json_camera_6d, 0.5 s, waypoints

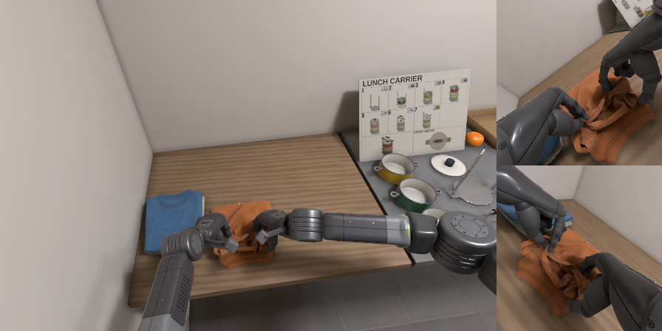R 45 215 828, -16 75 64, -41 -64 65, 50, tips 15 14 124, 24 79 125, 6 80 125, -10 40 66, -22 39 60. L -67 209 822, 24 60 77, -13 80 -58, 0, tips 11 -45 123, 25 -49 125, 6 -62 123, -11 -43 56, -22 -41 51. Base. Camera 764, -4 -72 -69
{"right": {"position": [0.045, 0.215, 0.828], "rotation": [-0.899, 0.160, -0.408, -0.409, -0.644, 0.647], "gripper": 0.050, "thumb": [0.015, 0.014, 0.124], "index": [0.024, 0.079, 0.125], "middle": [0.006, 0.080, 0.125], "ring": [-0.010, 0.040, 0.066], "little": [-0.022, 0.039, 0.060]}, "left": {"position": [-0.067, 0.209, 0.822], "rotation": [0.962, -0.039, -0.269, -0.130, 0.802, -0.583], "gripper": 0.000, "thumb": [0.011, -0.045, 0.123], "index": [0.025, -0.049, 0.125], "middle": [0.006, -0.062, 0.123], "ring": [-0.011, -0.043, 0.056], "little": [-0.022, -0.041, 0.051]}, "base": [0.000, 0.000, 0.000]}

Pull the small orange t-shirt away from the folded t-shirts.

{"right": {"position": [0.045, 0.220, 0.831], "rotation": [-0.899, 0.160, -0.408, -0.408, -0.645, 0.647], "gripper": 0.040, "thumb": [0.015, 0.020, 0.124], "index": [0.024, 0.074, 0.125], "middle": [0.006, 0.076, 0.125], "ring": [-0.010, 0.040, 0.066], "little": [-0.021, 0.039, 0.060]}, "left": {"position": [-0.067, 0.209, 0.823], "rotation": [0.963, -0.039, -0.267, -0.129, 0.802, -0.584], "gripper": 0.000, "thumb": [0.018, -0.063, 0.116], "index": [0.021, -0.039, 0.121], "middle": [0.005, -0.057, 0.122], "ring": [-0.011, -0.043, 0.055], "little": [-0.022, -0.041, 0.051]}, "base": [0.000, 0.000, 0.000]}
